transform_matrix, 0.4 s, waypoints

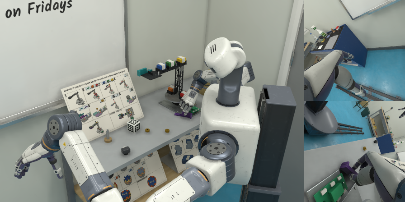R 232 -653 28, 34 -6 -94, 17 99 0, 0, tips 15 37 124, 17 58 125, 6 43 70, -10 40 62, -21 40 56. L 599 309 332, 0 0 -100, -100 0 0, 96, tips 15 12 123, 21 -106 124, 4 -106 125, -13 -107 122, -28 -104 102. Base. Camera 121 1047 1039, 16 -86 -48, -98 -19 1
right matrix: -0.927 0.167 0.335 0.232 0.157 0.986 -0.057 -0.653 -0.340 0.000 -0.940 0.028; gripper: 0.000; thumb: 0.015 0.037 0.124; index: 0.017 0.058 0.125; middle: 0.006 0.043 0.070; ring: -0.010 0.040 0.062; little: -0.021 0.040 0.056
left matrix: 0.000 -1.000 0.000 0.599 -1.000 0.000 0.000 0.309 0.000 0.000 -1.000 0.332; gripper: 0.096; thumb: 0.015 0.012 0.123; index: 0.021 -0.106 0.124; middle: 0.004 -0.106 0.125; ring: -0.013 -0.107 0.122; little: -0.028 -0.104 0.102
base: 0.000 0.000 0.000

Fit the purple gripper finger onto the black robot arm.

right matrix: -0.926 0.176 0.335 0.233 0.165 0.984 -0.059 -0.653 -0.340 0.000 -0.940 0.034; thumb: 0.017 0.050 0.119; index: 0.019 0.045 0.120; middle: 0.006 0.043 0.066; ring: -0.010 0.041 0.058; little: -0.021 0.040 0.054
